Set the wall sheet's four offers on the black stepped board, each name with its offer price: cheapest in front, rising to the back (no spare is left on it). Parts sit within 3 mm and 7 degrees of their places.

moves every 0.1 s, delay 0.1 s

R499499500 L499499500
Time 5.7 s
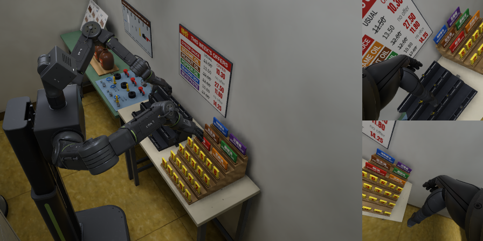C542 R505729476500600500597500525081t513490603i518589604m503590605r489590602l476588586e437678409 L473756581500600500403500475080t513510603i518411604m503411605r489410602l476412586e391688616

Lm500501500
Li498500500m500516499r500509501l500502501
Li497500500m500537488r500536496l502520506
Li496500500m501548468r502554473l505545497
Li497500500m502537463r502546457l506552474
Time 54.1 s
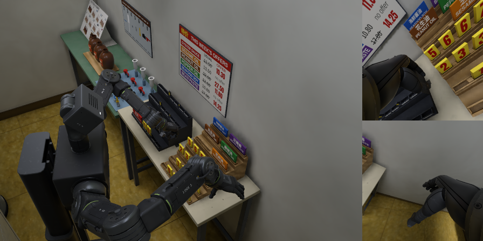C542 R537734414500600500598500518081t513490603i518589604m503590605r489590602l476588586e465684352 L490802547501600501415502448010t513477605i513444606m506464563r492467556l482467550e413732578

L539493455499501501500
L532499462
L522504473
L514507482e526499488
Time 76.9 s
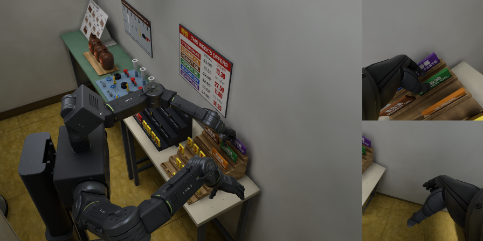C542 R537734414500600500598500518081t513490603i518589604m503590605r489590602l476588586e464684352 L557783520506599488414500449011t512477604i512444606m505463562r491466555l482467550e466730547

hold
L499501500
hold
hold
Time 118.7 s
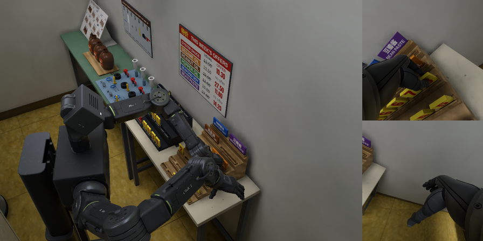C542 R537734414500600500598500518081t513490603i518589604m503590605r489590602l476588586e464684352 L541804497500600500414500449000t513470605i514453606m506463561r492466554l482467549e473730537

L499493500
L498485501e499489501
L498472502
L496461503
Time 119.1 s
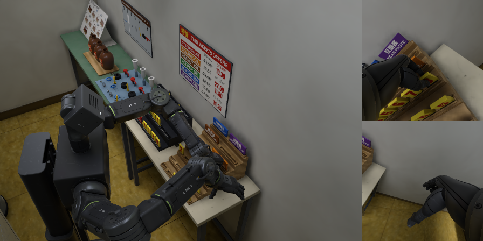C542 R537734414500600500598500518081t513490603i518589604m503590605r489590602l476588586e464684352 L541803497500600500414500449000t513470605i514453606m506463559r492466552l482467547e472729537

L492450508e490471512
L487444514500499499500e485461515
L480446525e477457522
L472453534
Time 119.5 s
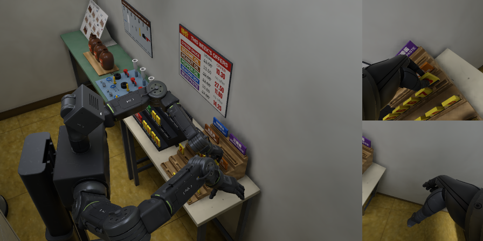C542 R537735414500600500598500518081t513490603i518589604m503590605r489590602l476588586e464684352 L539789499501600500414501449000t513470605i514453606m506463559r492466552l482467547e470720541

L465465544
L459478551
L456490556
L454500557e447505545
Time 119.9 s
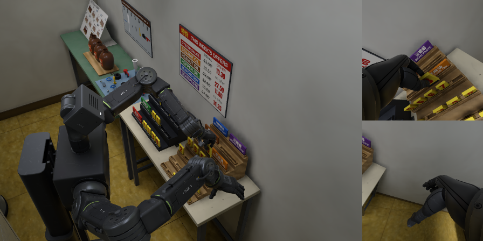C542 R537734414500600500598500518081t513490603i518589604m503590605r489590602l476588586e464684352 L530776511502600500414502448000t512470605i514453606m506463559r492466552l482467547e458711552

L454508557
L454514556501499500500
L454518556t501495499i500504499m500500499
L455520555
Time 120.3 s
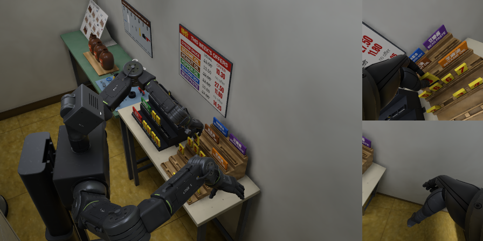C542 R537734414500600500598500518081t513490603i518589604m503590605r489590602l476588586e464684352 L516777529502600500414502448000t512470605i514453606m506463559r492466552l482467547e440713567

L455522555
L455522554
L455522554
L456522555
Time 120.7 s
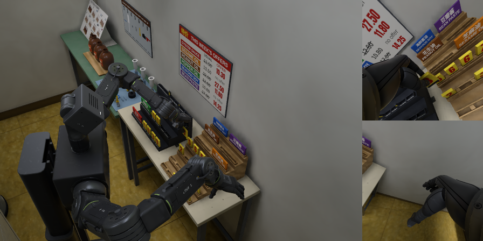C542 R537734414500600500598500518081t513490603i518589604m503590605r489590602l476588586e464684352 L502784547502600501415502448000t513470605i513453606m506463558r492466552l482467547e420722576

L456522555
L456522554
L457522552501499500500
L459522549
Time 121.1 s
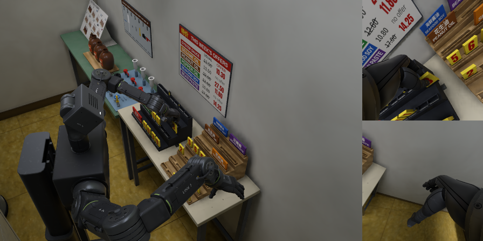C542 R537734414500600500598500518081t513490603i518589604m503590605r489590602l476588586e464684352 L489791565502600500415502448000t513470605i513453606m506463558r492466552l482467547e398732578

L465522542
L473522532
L482519522
L489516513e495497499
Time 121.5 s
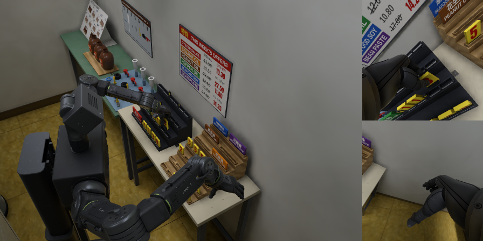C542 R537734415500600500598500518081t513490603i518589604m503590605r489590602l476588586e464684352 L478799579502600501415502447000t513470605i513453606m506463558r492466552l482467547e383738575

L493512506
L496509502
hold
hold
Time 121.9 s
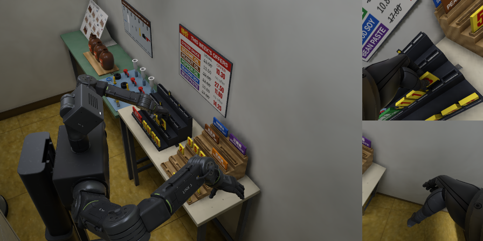C542 R537734415500600500598500518081t513490603i518589604m503590605r489590602l476588586e465684352 L475803583502600501415502447000t513470605i513453606m506463558r492466552l482467547e382737574

hold
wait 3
L500499499
L500499498
hold
